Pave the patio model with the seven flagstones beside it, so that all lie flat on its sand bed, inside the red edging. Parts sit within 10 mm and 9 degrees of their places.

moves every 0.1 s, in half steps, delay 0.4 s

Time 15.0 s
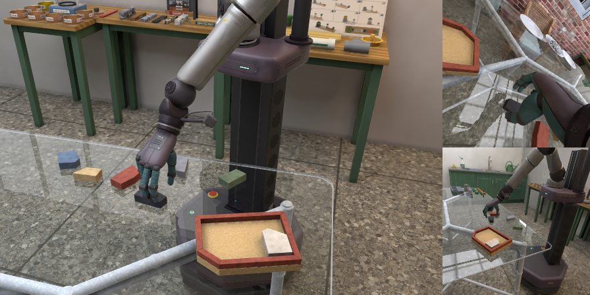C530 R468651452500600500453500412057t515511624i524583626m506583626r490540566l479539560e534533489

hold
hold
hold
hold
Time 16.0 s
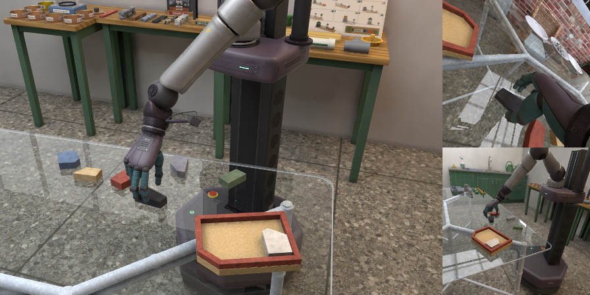C530 R462655456500600500461500408055t515512625i524582626m506582626r490540566l479539560e528539485

Rt500504500i500494500m500494500
Rt500504500i500493500m500494500
Rt500499500i500493500m500499500
Rt500504499i500497499m500498499
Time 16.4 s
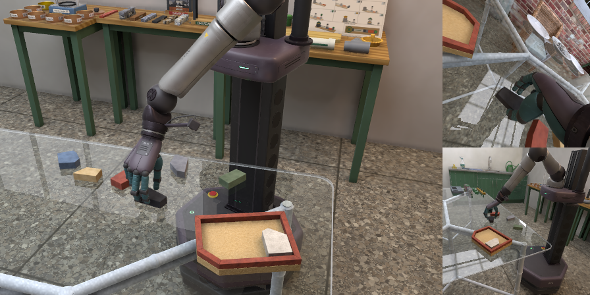C530 R461658456500600500462500407042t515518625i524575626m506574626r490540566l479539560e527541485

Rt501512498i499496499m500495498r500500498l500500498
Rt502519496i499494498m500492497r500500497l501500497
Rt502520496i499493498m499492497
R501496502i499491498m499490497r500500497l501501497
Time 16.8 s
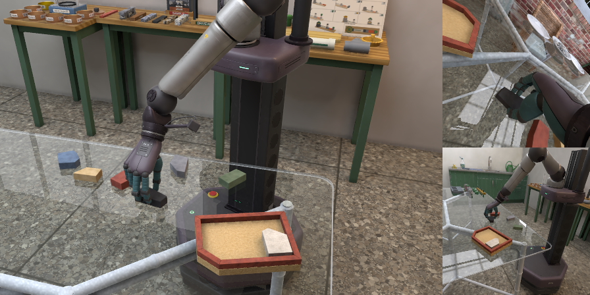C530 R461658456500600500462500408035t515519625i524569626m506569626r490540566l479539560e527541484

R504490498498502501500r500500497
R508480494498504501500l500500498
R523466483500510500500r500500497l500500498
R539454470500518500500
